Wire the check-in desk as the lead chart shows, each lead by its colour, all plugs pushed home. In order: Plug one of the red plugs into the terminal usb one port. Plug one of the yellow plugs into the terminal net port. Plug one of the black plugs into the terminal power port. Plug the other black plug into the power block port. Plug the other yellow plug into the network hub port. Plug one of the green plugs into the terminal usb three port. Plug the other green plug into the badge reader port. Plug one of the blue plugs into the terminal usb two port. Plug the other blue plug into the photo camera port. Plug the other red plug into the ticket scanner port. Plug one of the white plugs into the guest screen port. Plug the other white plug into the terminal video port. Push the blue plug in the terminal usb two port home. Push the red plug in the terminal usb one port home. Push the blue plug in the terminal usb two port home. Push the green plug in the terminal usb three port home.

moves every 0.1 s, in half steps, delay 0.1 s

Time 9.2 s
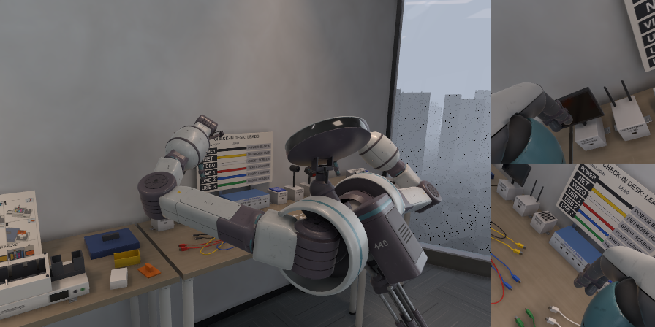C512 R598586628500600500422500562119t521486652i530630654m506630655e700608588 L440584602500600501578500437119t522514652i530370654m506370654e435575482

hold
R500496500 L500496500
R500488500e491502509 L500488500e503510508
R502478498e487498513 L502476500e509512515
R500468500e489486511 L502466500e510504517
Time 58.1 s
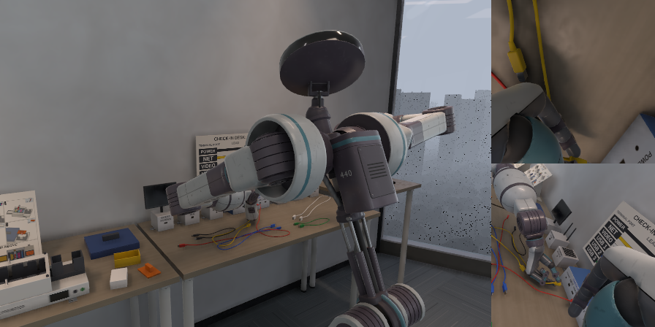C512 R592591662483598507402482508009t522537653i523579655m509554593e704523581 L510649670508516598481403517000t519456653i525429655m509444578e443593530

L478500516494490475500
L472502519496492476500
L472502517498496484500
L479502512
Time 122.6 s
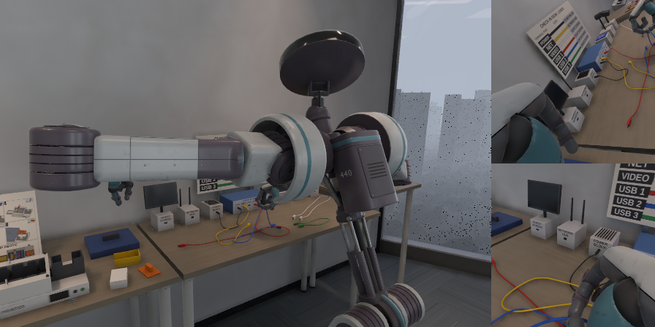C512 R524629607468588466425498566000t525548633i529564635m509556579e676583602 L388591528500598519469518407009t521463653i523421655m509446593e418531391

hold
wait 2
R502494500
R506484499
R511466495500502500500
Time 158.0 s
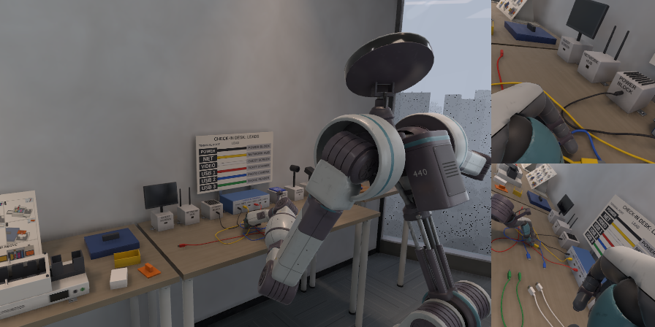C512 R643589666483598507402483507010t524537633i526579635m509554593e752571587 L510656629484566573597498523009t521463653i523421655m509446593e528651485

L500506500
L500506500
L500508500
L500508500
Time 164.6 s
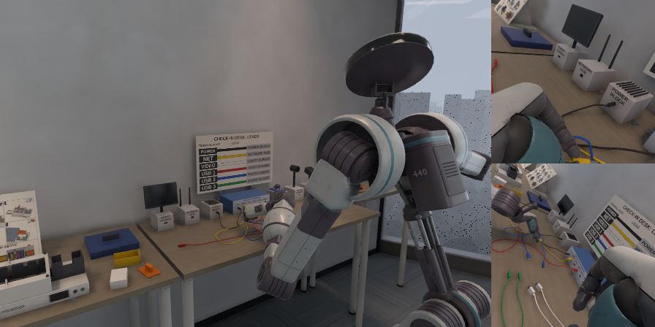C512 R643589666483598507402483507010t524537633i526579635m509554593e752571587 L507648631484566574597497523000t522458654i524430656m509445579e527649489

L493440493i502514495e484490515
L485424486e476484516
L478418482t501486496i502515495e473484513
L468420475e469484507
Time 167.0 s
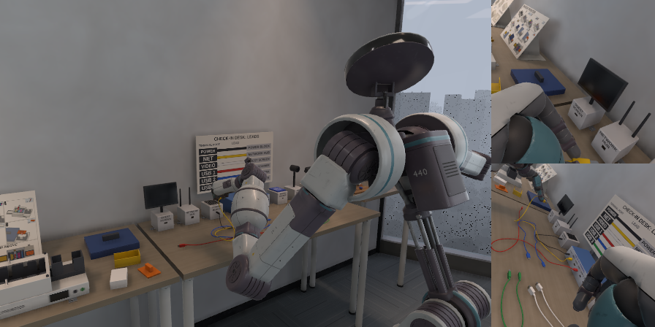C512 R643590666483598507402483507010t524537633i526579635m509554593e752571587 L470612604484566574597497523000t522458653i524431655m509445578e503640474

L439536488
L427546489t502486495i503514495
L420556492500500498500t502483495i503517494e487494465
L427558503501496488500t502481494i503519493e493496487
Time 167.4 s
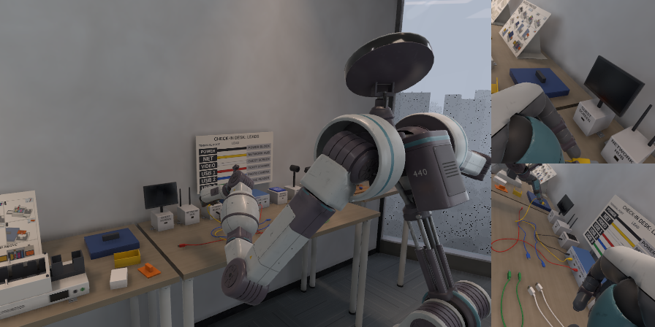C512 R643589666483598507402483507010t524537633i526579635m509554593e752571587 L456621602485566574597497523000t522457653i525431655m509445578e501639467

L444558513503490474500t502478493i503522492e504502517
L466548519504486460500t503476491i505524490
L482536520505482452500t503474490i505527488
L492526519507480448500
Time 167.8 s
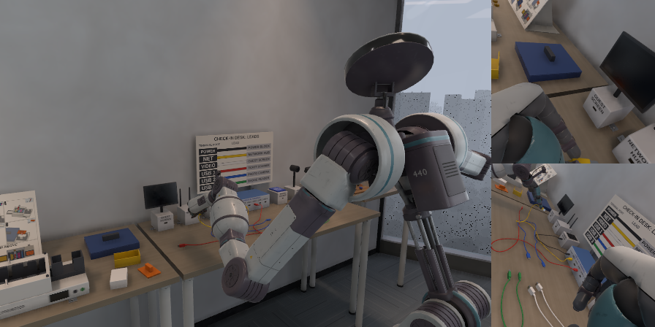C512 R643589666484598507402483507010t524537633i526579635m509554593e752571587 L446633605496566575590470531000t522457653i524431655m509445578e502639472

L496526518508480444500
L496522518508480444500e520500560
L496522518509480447500e518498556
L496522518511480447500e523500555
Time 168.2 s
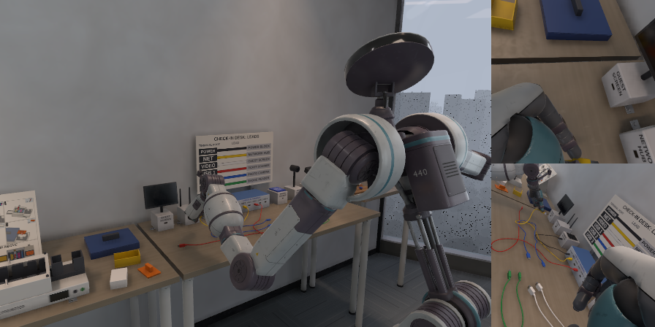C512 R643589666484598507402483507010t524537633i526579635m509554593e752571587 L445637608509560580568438539000t522457653i525431655m509445578e506640483

L496524520513480447500e525500553
L496522520515482447500
L498522520515482447500e520496542
L498522522517480449500e502492522
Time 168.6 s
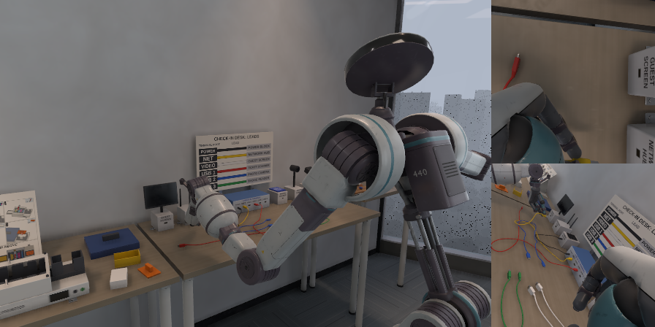C512 R643589666483598507402483507010t524537633i526579635m509554593e752571587 L445641613519544588532413537000t522457653i525431655m509445578e512640494

L496522524517480451500e499492514
L494522521519482454500e493494507
L496520524518484458500e495496506
L494518523515488467500e492494501
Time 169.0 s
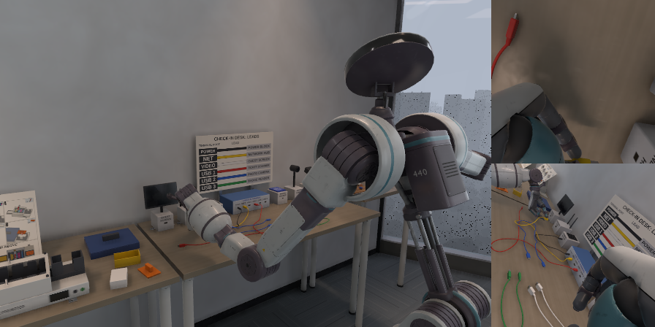C512 R643590666483598507402483507010t524537633i526579635m509554593e752571587 L444645619518524595494404526000t522457653i525431655m509445578e512639498

L496512524513490475500e488492499
L494510518507494487500e490494501
L495508514503498494500
Lt503476491i503523490
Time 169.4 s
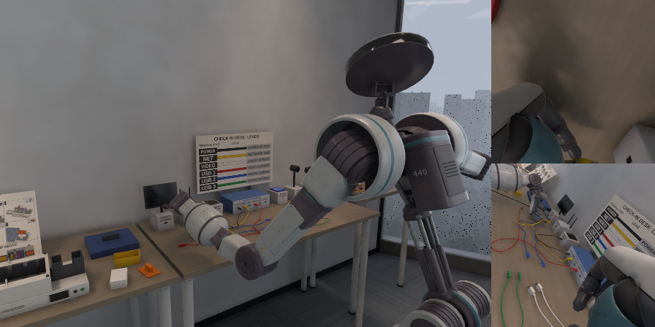C512 R643590666483598507402483507010t524537633i526579635m509554593e752571587 L443648623516514598477404517000t522457653i525431655m509445578e511637498

L500500504t503483495i502517494m500499499
Lt503488497i502512496
hold
Lt502487496
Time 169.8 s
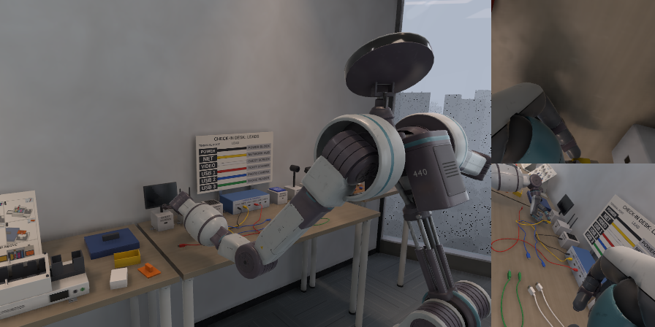C512 R643590666483598507402483507010t524537633i526579635m509554593e752571587 L443648624516514598477404517000t523457654i524431656m509444578e510637499

Lm500500501
hold
L493502505498500504500
L485504511495502508500
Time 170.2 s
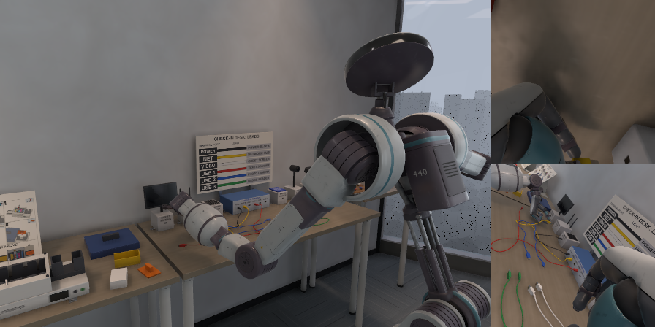C512 R643589666483598507402483507010t524537633i526579635m509554593e752571587 L443648624516514598477404518000t523457653i525430656m509444578e510637499

L476506520495502510500
L472510523495502510500
L476508522t501486496i502515495
L482506514t502483495i503517494
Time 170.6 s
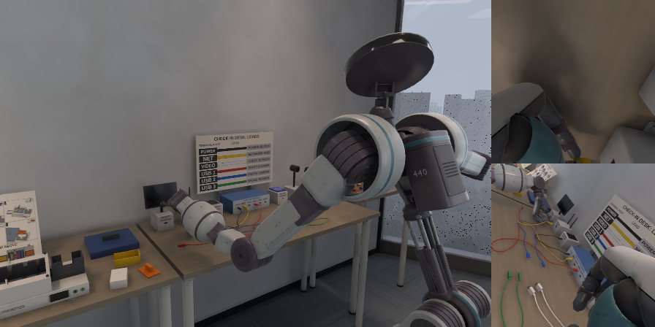C512 R643590666484598507402483507010t524537633i526579635m509554593e752571587 L437650629517518597483404521000t523457653i525431656m509444579e506632504

L491502507t501485495i502516494
Lt501487496i502513495
hold
L500500500
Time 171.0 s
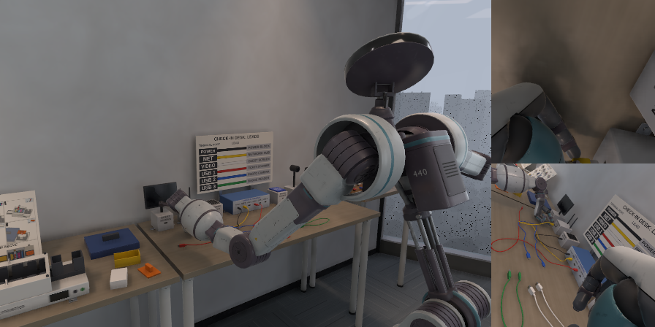C512 R643589666483598507402483507010t524537633i526579635m509554593e752571587 L436650630516519597483404521000t523457653i524431655m509444579e505631505

hold
L500502504
L499504508
L501504508
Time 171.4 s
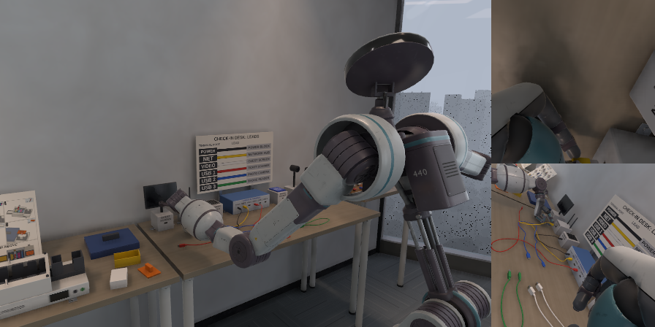C512 R643589666483598507402483507010t524537633i526579635m509554593e752571587 L436650631516519597483404521000t523457653i524431655m509444579e505630505

L501504508
L501504508
L499502508
L499502508
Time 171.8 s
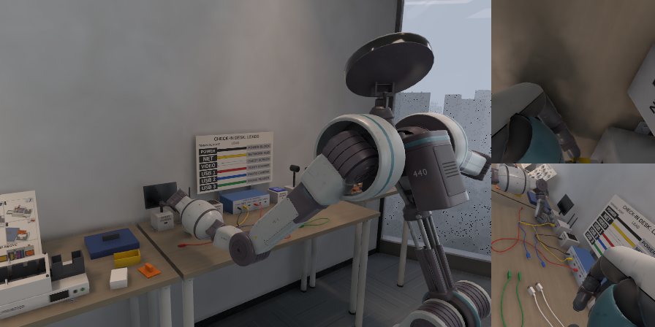C512 R643589666483598507402483507010t524537633i526579635m509554593e752571587 L436651632516519597483404521000t523457653i524431655m509444579e505630506

L501502508
L501502506
hold
L498500502
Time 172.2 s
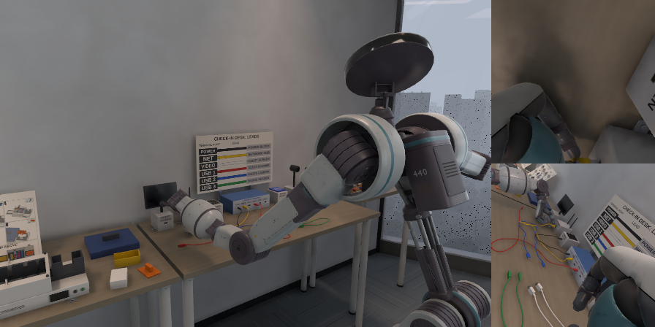C512 R643590666483598507402483507010t524537633i526579635m509554593e752571587 L436651634516519597483404521000t522457653i524431655m509444579e505629508

hold
L498500502
L500500500
hold
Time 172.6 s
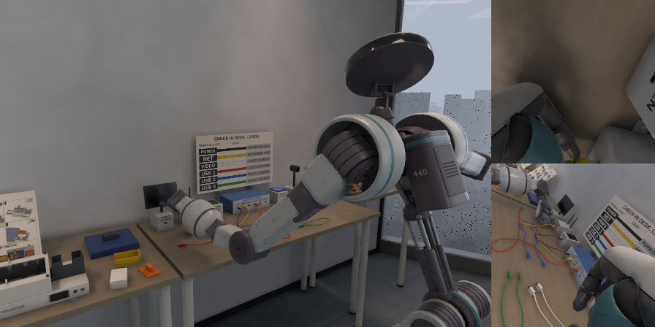C512 R643589666483598507402483507010t524537633i526579635m509554593e752571587 L436652634516519597483404521000t522457653i524430655m509444579e505629508

hold
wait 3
L502500500
L502500498
hold
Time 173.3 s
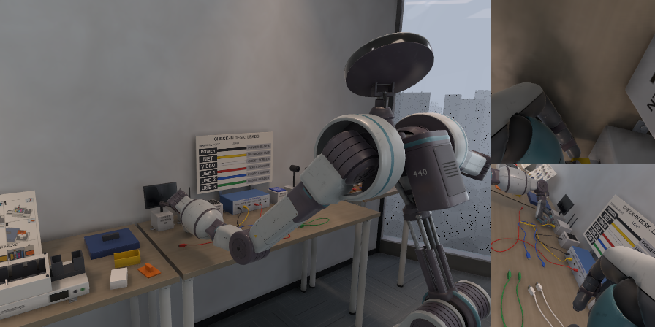C512 R643589666483598507402483507010t524537633i526579635m509554593e752571587 L436651634516519597483404521000t522457653i524430655m509444579e505629507

L498498496
L496496496
L496496498
L496496498
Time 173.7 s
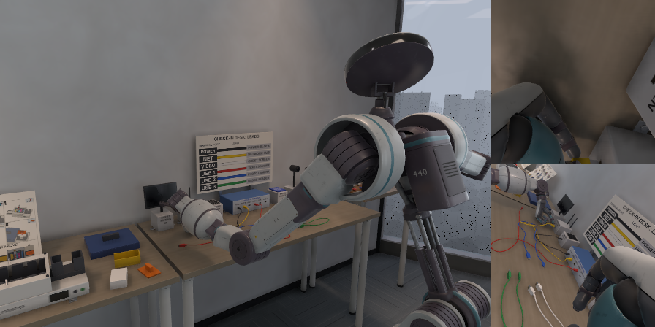C512 R643589666483598507402483507010t524537633i526579635m509554593e752571587 L436651633516519597483404521000t522457653i524430655m509444579e505629507

L496496498
L496496500
hold
hold
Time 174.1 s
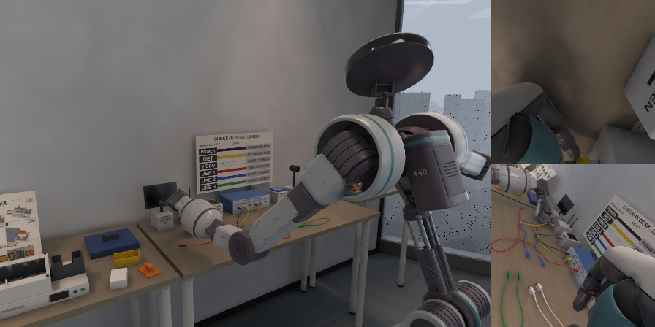C512 R643589666483598507402483507010t524537633i526579635m509554593e752571587 L435650633516519597483404521000t522457653i524430655m509444579e504629507

L498500502
hold
L498500502
L500500502
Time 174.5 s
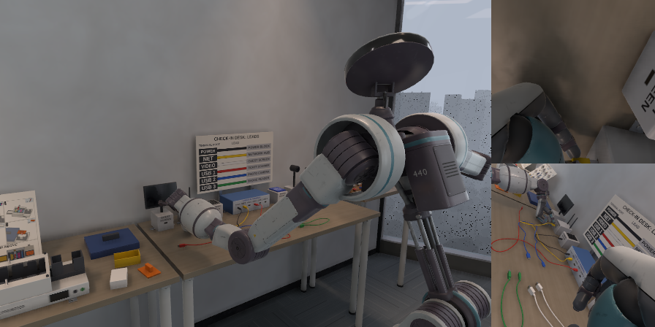C512 R643589666483598507402483507010t524537633i526579635m509554593e752571587 L435650633516519597483404521000t522457653i524430655m509444579e504628508

hold
L500500502
L498500502
L498500504
